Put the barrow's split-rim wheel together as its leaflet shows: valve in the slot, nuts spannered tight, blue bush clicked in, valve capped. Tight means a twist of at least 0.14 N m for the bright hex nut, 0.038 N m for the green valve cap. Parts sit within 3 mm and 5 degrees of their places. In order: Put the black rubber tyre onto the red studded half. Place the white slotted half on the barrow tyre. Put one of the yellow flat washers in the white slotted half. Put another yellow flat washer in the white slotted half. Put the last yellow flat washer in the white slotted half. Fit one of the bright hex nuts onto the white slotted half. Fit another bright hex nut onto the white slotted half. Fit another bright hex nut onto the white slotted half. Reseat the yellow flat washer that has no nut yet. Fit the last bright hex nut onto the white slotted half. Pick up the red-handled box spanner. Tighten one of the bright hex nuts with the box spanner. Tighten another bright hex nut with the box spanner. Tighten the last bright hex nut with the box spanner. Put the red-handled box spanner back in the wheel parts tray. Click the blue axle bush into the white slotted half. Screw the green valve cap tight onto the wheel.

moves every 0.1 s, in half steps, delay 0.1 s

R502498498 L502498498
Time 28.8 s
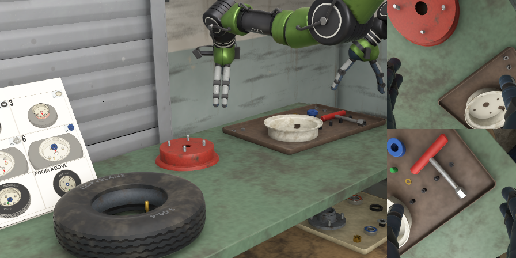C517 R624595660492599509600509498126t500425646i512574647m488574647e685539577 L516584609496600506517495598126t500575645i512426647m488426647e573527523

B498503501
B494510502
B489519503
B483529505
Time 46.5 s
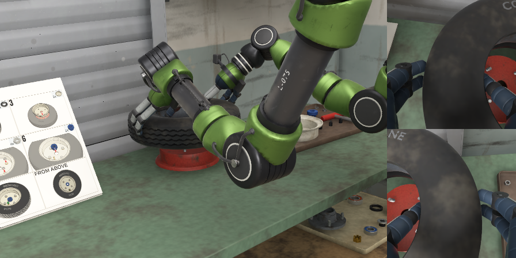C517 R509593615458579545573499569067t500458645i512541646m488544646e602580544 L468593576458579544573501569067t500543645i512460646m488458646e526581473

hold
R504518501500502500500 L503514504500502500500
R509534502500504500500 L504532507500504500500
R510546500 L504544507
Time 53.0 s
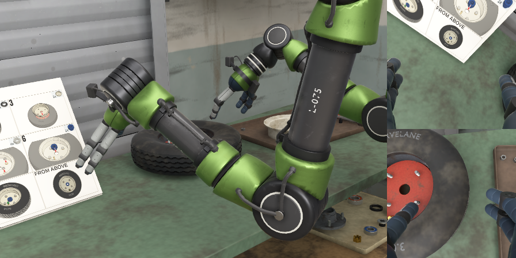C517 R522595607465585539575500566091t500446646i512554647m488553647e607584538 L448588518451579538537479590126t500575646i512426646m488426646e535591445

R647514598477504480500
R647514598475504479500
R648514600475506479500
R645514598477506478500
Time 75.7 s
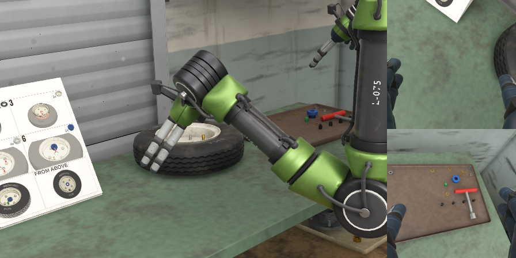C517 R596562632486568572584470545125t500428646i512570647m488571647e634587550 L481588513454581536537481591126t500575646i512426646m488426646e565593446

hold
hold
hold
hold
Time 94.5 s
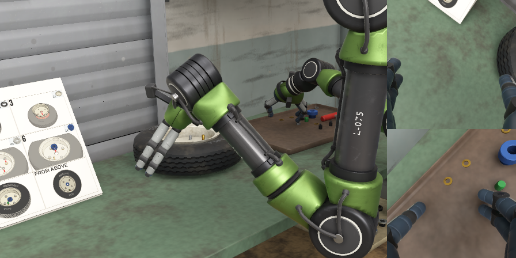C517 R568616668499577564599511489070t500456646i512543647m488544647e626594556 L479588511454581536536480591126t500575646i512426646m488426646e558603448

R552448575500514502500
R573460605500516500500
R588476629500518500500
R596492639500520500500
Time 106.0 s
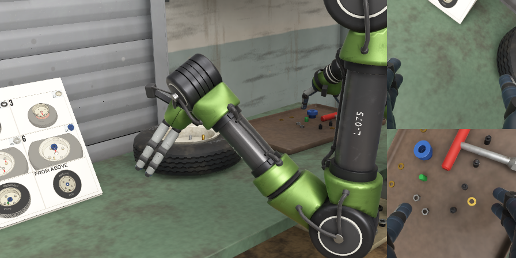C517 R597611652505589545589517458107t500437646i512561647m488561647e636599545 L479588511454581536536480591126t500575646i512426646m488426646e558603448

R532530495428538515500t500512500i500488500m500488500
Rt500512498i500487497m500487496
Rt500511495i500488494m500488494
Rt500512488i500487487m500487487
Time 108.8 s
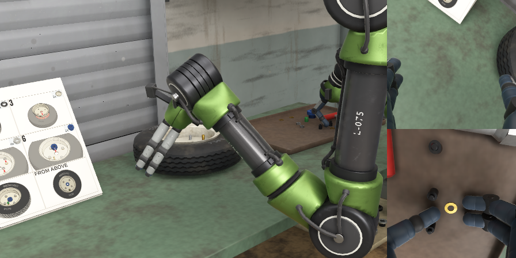C517 R603625652500600500575500434025t500478629i512521630m488521630e636594559 L479588511454581536536480591126t500575646i512426646m488426646e558603448

hold
R502502498
Rt500499501
hold
Rt500504501i500495501m500496501
R502504498i500495501
Ri500495500m500495500
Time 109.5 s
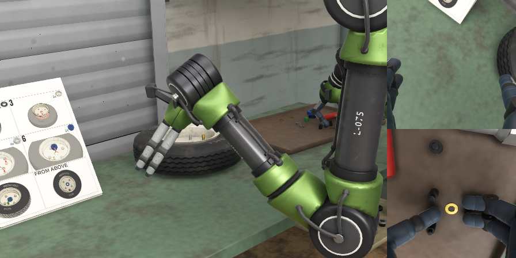C517 R603625652499600501575501434022t500480629i512519631m488519631e636594559 L479588511454581536536480591126t500575646i512426646m488426646e558603448

Rt500505501i500494500m500495500
Ri500494500m500495500
Rt500504501m500495500
Rt500505501i500494500m500495500
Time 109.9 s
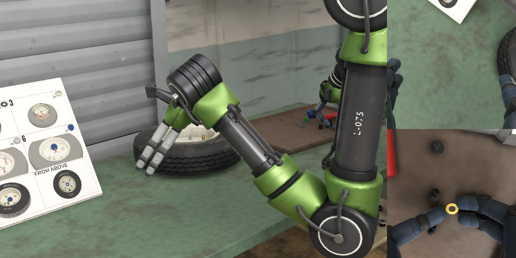C517 R603625652499600501575501434011t500486629i512513631m488514631e636594559 L479588511454581536536480591126t500575646i512426646m488426646e558603448

Ri500494500m500495500
Rt500505500i500494499m500495500
Rt500505501i500495500m500495500
Rt500501500i500499499m500499499
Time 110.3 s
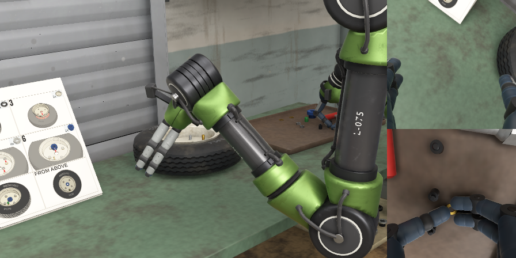C517 R603625652499600501575501434001t500490629i512507631m488509631e636594559 L479588511454581536536480591126t500575646i512426646m488426646e558603448

Rt500501499m500498498
R503502495
R503494495
R499480496
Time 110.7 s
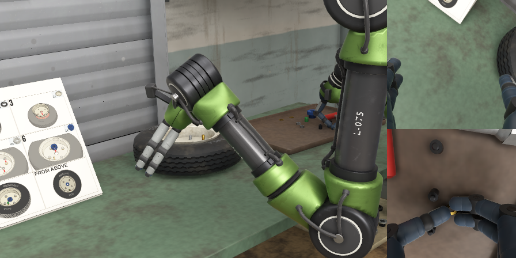C517 R603625652500600501575501434001t500490629i512506630m488510631e636594559 L479588511454581536536480591126t500575646i512426646m488426646e558603448

R492464493
R475450489502498500500i500501501
R450440476502494500500
R419438466502490500500
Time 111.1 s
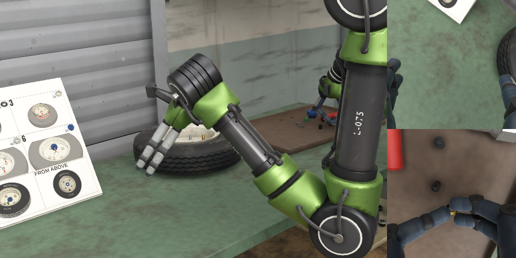C517 R601620651500600501576501435001t500490629i512506630m488509631e635594560 L479588512454581536536480591126t500575646i512426646m488426646e558603448

R388438452504488499500
R366444444504486499500
R354450436506486499500
R350458435506486499500
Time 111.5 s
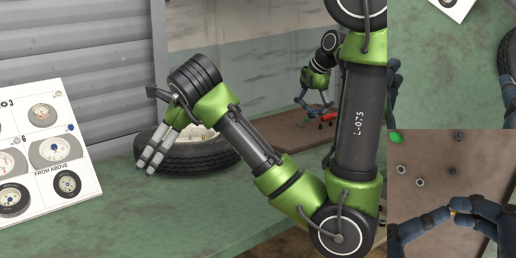C517 R583611644500600503580501440001t500490629i512506631m488510631e629593560 L479588511454581536536480591126t500575646i512426646m488426646e558603448

R347466434506486499500
R347470434504486499500
R345476434504486499500
R345480432504486499500
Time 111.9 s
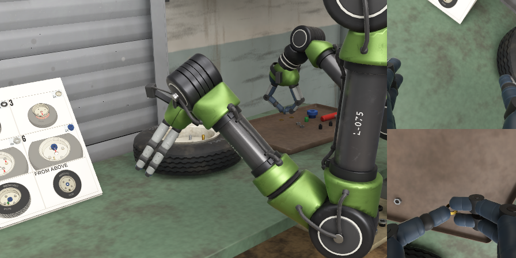C517 R559605634501600506584502446001t500490629i512506631m488510631e619591559 L479588511454581536536480591126t500575646i512426646m488426646e558603448

R345484432506486501500
R345486432506486501500
R345490432506486501500
R345492434506484499500
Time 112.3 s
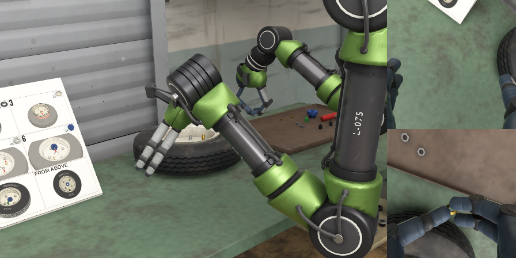C517 R534603623501600509588503453001t500490629i512506631m488510631e607587557 L479588511454581536536480591126t500575646i512426646m488426646e558603448

R345498434504484499500
R347502434506486499500
R352508435504486499500
R369516441506488501500
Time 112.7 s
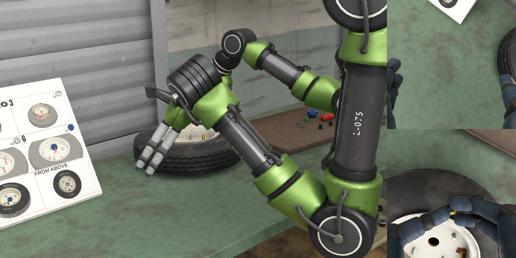C517 R509603613502599511592503460001t500490629i512506631m488510631e594579555 L479588511454581536536480591126t500575646i512426646m488426646e558603448

R401526455504490501500
R437528470
R469520486
R489510494500498502500
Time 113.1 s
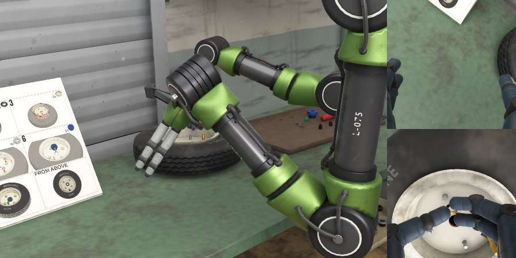C517 R493607606502599514594503465001t500490629i512506631m488510631e583572553 L478589511454581536536480591126t500575646i512426646m488426646e558603448

hold
hold
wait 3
R504498501
hold
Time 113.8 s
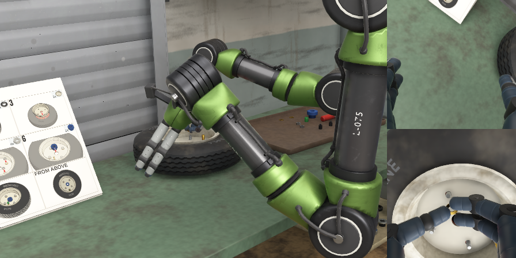C517 R492608606501599514594503466001t500490629i512506631m488510631e583572553 L479588511454581536536480591126t500575646i512426646m488426646e558603448

hold
hold
R500504512
R500512520
R500518520
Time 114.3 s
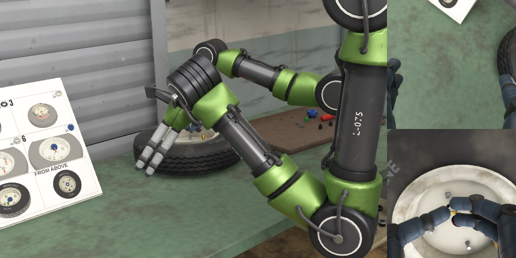C517 R492608606501599514594503466001t500490629i512506631m488510631e583572553 L479588511454581536536480591126t500575646i512426646m488426646e558603448

R500520512
R501516506
R500510502
R502506500
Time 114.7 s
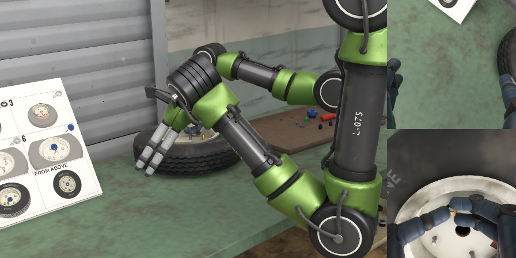C517 R492611609502599514594503466001t500490629i512506631m488510631e583571554 L478588511454581536536480591126t500575646i512426646m488426646e558603448

R502504498
R504502497
R505502497
R506500499
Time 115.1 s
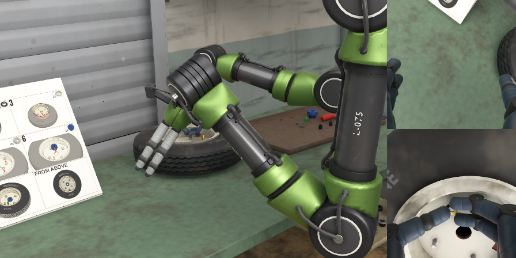C517 R491612609501599514594503466001t500490629i512506631m488510631e583571554 L479588511454581536536480591126t500575646i512426646m488426646e558603448

R506500501
R502500502
R502502500
hold
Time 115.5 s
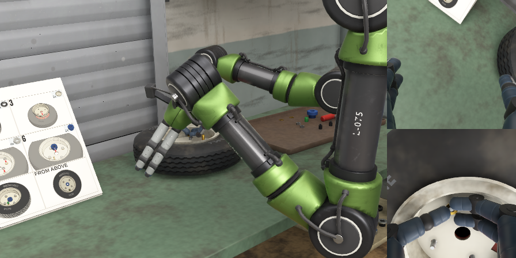C517 R492613609501599514594503466001t500490629i512506631m488510631e583571554 L479588511454581536536480591126t500575646i512426646m488426646e558603448

hold
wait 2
R502498500m500499499
Rt500501500m500499500
Rt500498500i500502500m500502500
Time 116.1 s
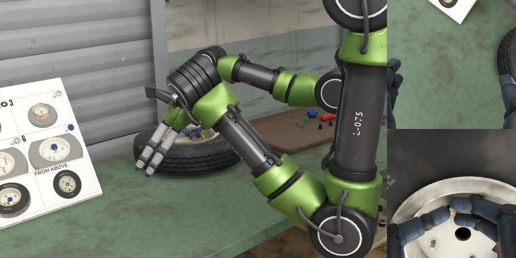C517 R492613609501599514594503466001t500490629i512506631m488510631e583571554 L479588511454581536536480591126t500575646i512426646m488426646e558603448

Rt500497500i500503500m500503500
Rt500495500i500505500m500505500
Rt500496500i500507500
hold
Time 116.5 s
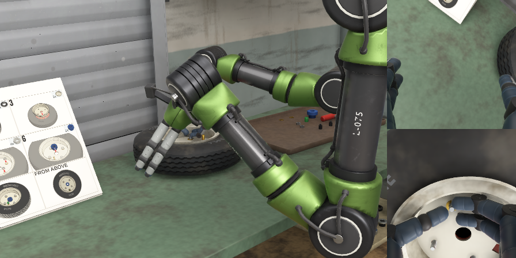C517 R492613609501599514594503466007t500487629i512510631m488513631e583571554 L479588511454581536536480591126t500575646i512426646m488426646e558603448

Rt500498500
hold
hold
R502490500t500499501
R502478500
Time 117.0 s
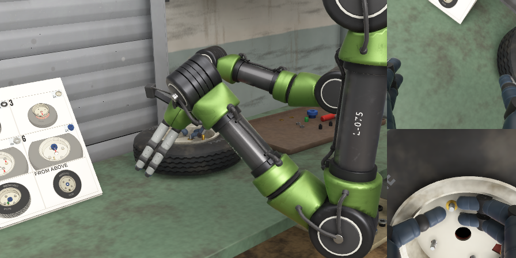C517 R492613609501599514594504466013t500485629i512515631m488515631e583571554 L479588511454581536536480591126t500575646i512426646m488426646e558603448

R507460505
R517446513
R540442535498500500500
R570452563496498501500
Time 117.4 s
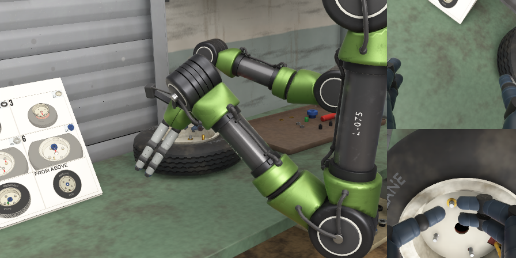C517 R493607610501599514594504466014t500484630i512515631m488515631e583570554 L478588511454581536536480591126t500575646i512426646m488426646e558603448

R598472590494498499500
R614492607494498499500
R622506614494498499500
R625516617494498501500
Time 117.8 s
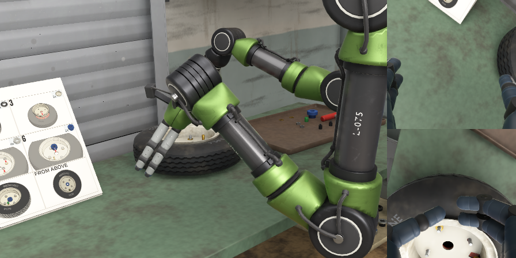C517 R507603624501599511594503466014t500484630i512515631m488515631e588572561 L479588511454581536536480591126t500575646i512426646m488426646e558603448

R624522615494498501500
R624526615494498501500
R622528614494498499500
R622532615494498499500
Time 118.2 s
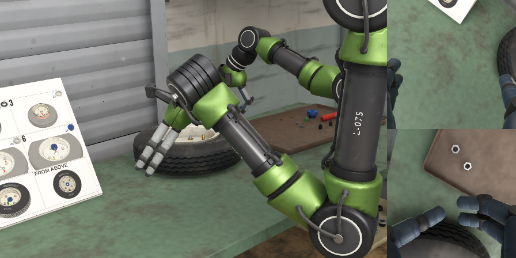C517 R526607642500600508595502468014t500484630i512515631m488515631e598574569 L479588511454581536536480591126t500575646i512426646m488426646e558603448

R622532615494498499500
R624534613494498501500
R624532613494498501500
R624530613494498501500
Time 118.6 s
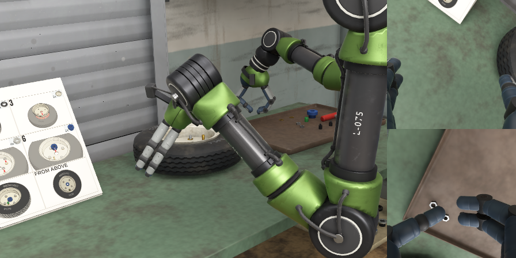C517 R545612661501600504595501469014t500484630i512515631m488515631e606571579 L479588511454581536536480591126t500575646i512426646m488426646e558603448

R616526607496498501500
R601522593496498501500
R575516568
R545508538
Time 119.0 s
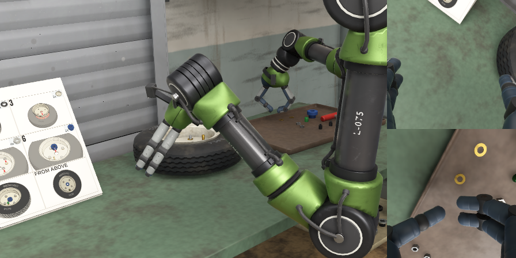C517 R563617678500600500595500470014t500484630i512515631m488515631e613562591 L479588512454581536536480591126t500575646i512426646m488426646e558603448

R521502514
hold
hold
hold
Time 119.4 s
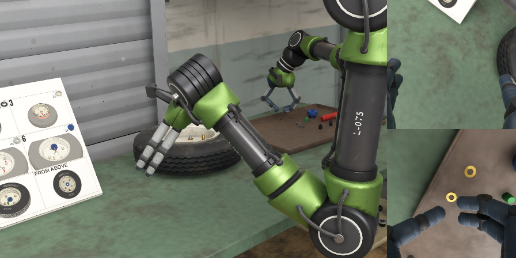C517 R567618681500600500595500470014t500484630i512515631m488515631e616557595 L479588511454581536536480591126t500575646i512426646m488426646e558603448

hold
hold
R499496496
hold
hold
R499498496
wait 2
R502514498t500494500i500506500m500506500
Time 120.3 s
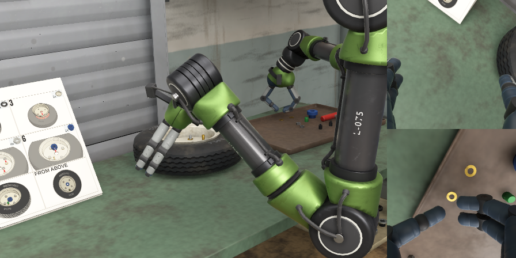C517 R567618681500600500595500470014t500484630i512515631m488515631e615558595 L479588511454581536536480591126t500575646i512426646m488426646e558603448

R504528499
R504538499
R504536499i500503500
R502528498
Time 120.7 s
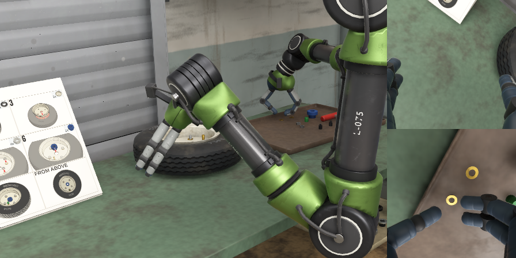C517 R567621681500600500595500470024t500479630i512520631m488520631e615557596 L479588511454581536536480591126t500575646i512426646m488426646e558603448

R502520498
R502510498
hold
Rt500499500
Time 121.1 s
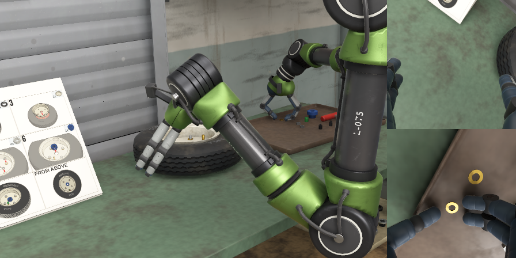C517 R567625682500600500595500470025t500479629i512521631m488521631e615555596 L479588511454581536536480591126t500575646i512426646m488426646e558603448

hold
hold
Rt500504501i500495500m500494500
hold
Ri500495500
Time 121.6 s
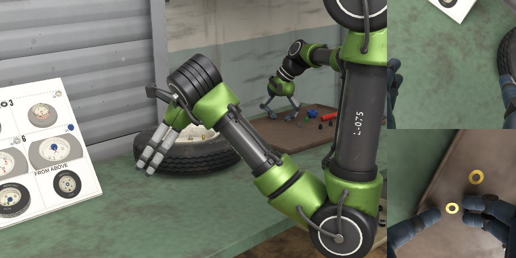C517 R567625682500600501595500470022t500480629i512519631m488519631e615555596 L479588511454581536536480591126t500575646i512426646m488426646e558603448

Rt500504501i500495500m500494500
Rt500504501i500495500m500494500
Rt500505501i500495500
Rt500505500i500495499m500494499
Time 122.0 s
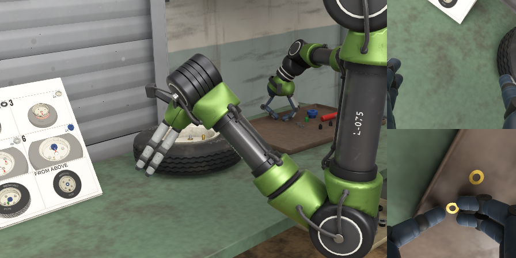C517 R567625682500600501595500470011t500485629i512513631m488512631e615555596 L479588511454581536536480591126t500575646i512426646m488426646e558603448

Rt500505500i500495499m500494499
Rt500505501i500495500m500494500
Rt500504501i500495500m500496500
R503498495t500499501i500495500
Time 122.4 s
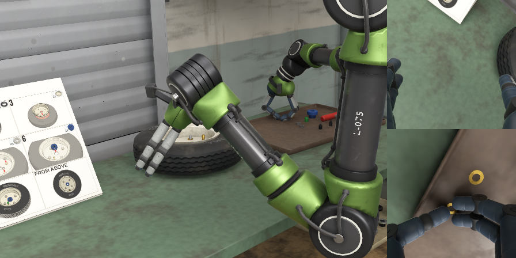C517 R567625682500600501595500470001t500490630i512509631m488507631e615555596 L479588511454581536536480591126t500575646i512426646m488426646e558603448

R503492495t500501498i500499498m500498498
R500480492498498500500t500501498i500499498
R495462487498494500500
R482448471498488502500
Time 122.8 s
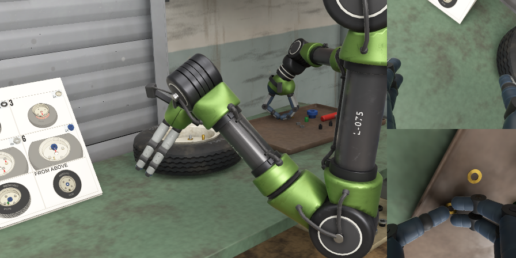C517 R567624681500600500596500470001t500489629i512509631m488505630e615556596 L479588512454581536536480591126t500575646i512426646m488426646e558603448

R462438447496480503500
R442436420495474505500
R423438396493468506500
R411446378493464506500
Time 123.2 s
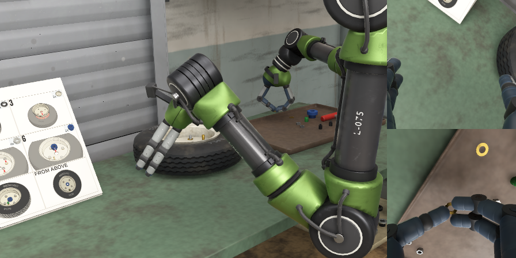C517 R561614673498600499598502481001t500489629i512509631m488505630e614561592 L479588511454581536536480591126t500575646i512426646m488426646e558603448

R401454367493460506500
R400462364493460508500
R398466362491458508500
R398472362492460510500
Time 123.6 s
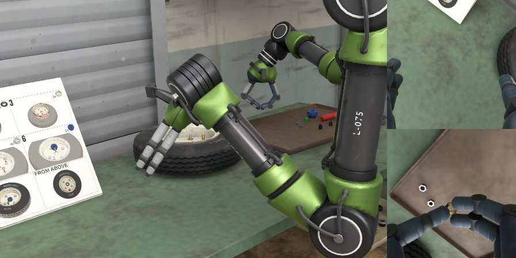C517 R545607653495600495600505502001t500489629i512509631m488505630e609568584 L479588511454581536536480591126t500575646i512426646m488426646e558603448

R398476362494460509500
R398482362494460509500
R398484362494460509500
R396486362494460511500
